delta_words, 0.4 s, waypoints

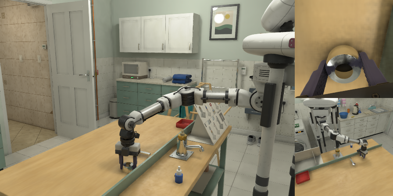R -92 569 1048, 1 100 0, 97 -1 -24, 55. Base. Camera 1407, 0 21 98, 100 0 0

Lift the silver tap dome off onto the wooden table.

R down 4 tipaway 0 close 10 B500500500
